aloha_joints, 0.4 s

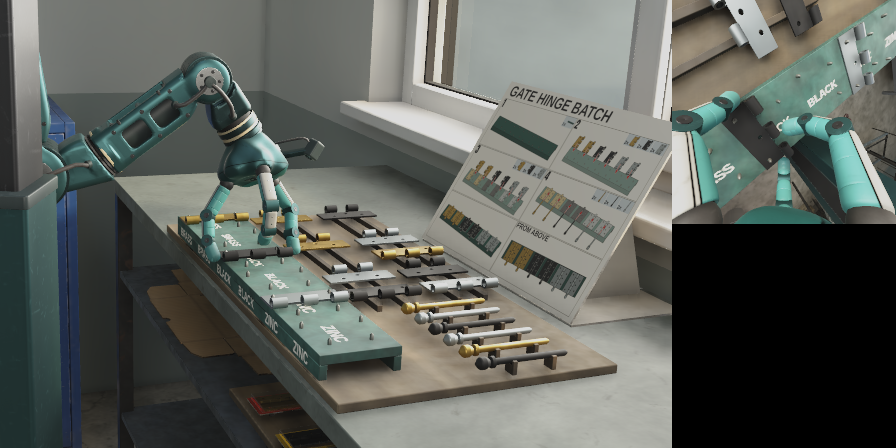R joints 72 0 127 1 -93 132, 121 -344 68, -42 -22 -88, -79 57 24, 78, tips 0 -65 152, 6 3 140, -61 35 152. Torso joints 725. Base. Camera -1248 -491 476, 96 3 -26, 5 -100 5
[1.257, 0.005, 2.212, 0.011, -1.620, 2.312, 0.52, 0.000, -0.065, 0.152, 0.006, 0.003, 0.140, -0.061, 0.035, 0.152, 0.725, 0.000, 0.000, 0.000]

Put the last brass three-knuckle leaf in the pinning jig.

[1.251, 0.068, 2.257, 0.009, -1.728, 2.317, 0.86, 0.000, -0.073, 0.153, 0.056, 0.032, 0.152, -0.069, 0.039, 0.152, 0.725, 0.000, 0.000, 0.000]
